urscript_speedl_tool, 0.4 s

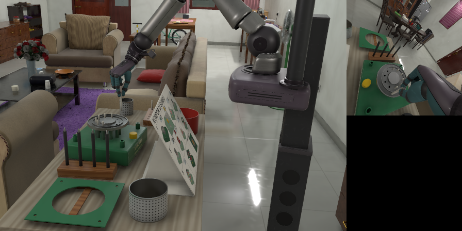R -201 435 1424, -4 100 -3, -76 -4 -65, 0, tips 15 39 125, 16 56 126, 6 45 65, -10 42 58, -22 41 52. Base. Camera 666, 1 35 94, 100 -3 0

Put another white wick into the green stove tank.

speedl(in_tool([0.093, 0.144, 0.005, -0.02, 0.00, -0.01]), a=5)
rq_move(255)
set_thumb([0.000, 0.000, 0.000])
set_index([0.000, 0.000, 0.000])
set_middle([0.000, 0.000, 0.000])
set_ring([0.000, 0.000, 0.000])
set_little([0.000, 0.000, 0.000])
set_base([0.000, 0.000, 0.000])
